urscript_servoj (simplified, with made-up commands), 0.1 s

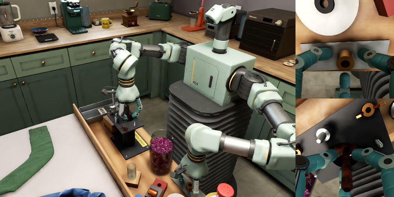R joints 102 15 -86 87 -120 120 2, 504 -22 166, 0 1 -100, -86 -50 0, 26, tips 0 -21 147, 19 10 146, -18 10 146. L joints 90 61 -94 117 -125 104 -36, 427 306 25, 0 -1 -100, 50 -87 1, 45, tips 0 31 147, 26 -15 146, -27 -16 147. Torso joints 280. Base. Camera 841 647 725, -46 -71 -54, -84 54 1
right: servoj([1.7805, 0.2554, -1.4979, 1.5175, -2.0875, 2.0973, 0.0399])
right: rq_move(208)
right: set_thumb([0.000, -0.021, 0.147])
right: set_index([0.019, 0.010, 0.146])
right: set_middle([-0.018, 0.010, 0.146])
left: servoj([1.5657, 1.0618, -1.6346, 2.0485, -2.1752, 1.8174, -0.6324])
left: rq_move(173)
left: set_thumb([0.000, 0.031, 0.147])
left: set_index([0.026, -0.015, 0.146])
left: set_middle([-0.027, -0.016, 0.147])
set_torso([0.280])
set_base([0.000, 0.000, 0.0000])

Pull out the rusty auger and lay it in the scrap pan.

right: servoj([1.7814, 0.2560, -1.4979, 1.5172, -2.0871, 2.0978, 0.0389])
right: rq_move(219)
right: set_thumb([0.000, -0.017, 0.147])
right: set_index([0.015, 0.009, 0.146])
right: set_middle([-0.015, 0.009, 0.146])
left: servoj([1.5646, 1.0623, -1.6350, 2.0482, -2.1757, 1.8164, -0.6327])
left: rq_move(172)
set_base([0.000, 0.000, 0.0003])
